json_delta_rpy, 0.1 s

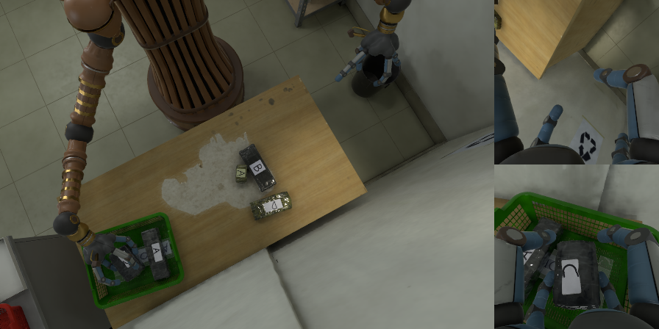R 845 -624 811, 77 17 -61, -27 -78 -56, 108, tips 0 -61 179, 62 0 179, 4 66 179, -65 -6 179. L 635 568 928, 42 -28 -86, -90 0 -44, 87, tips 0 54 179, 146 0 157, 0 -53 179, -144 0 160. Camera 895 -89 2082, -14 6 -99, 47 88 -1

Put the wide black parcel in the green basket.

{"right": {"position": {"x": -0.2, "y": -0.1, "z": -2.1}, "grip": 0.48, "thumb": {"thumb_x": 0.0, "thumb_y": -1.9, "thumb_z": -0.3}, "index": {"index_x": 1.8, "index_y": 0.0, "index_z": 0.0}, "middle": {"middle_x": -0.1, "middle_y": 1.8, "middle_z": 0.1}, "ring": {"ring_x": -1.7, "ring_y": 0.2, "ring_z": 0.5}}}
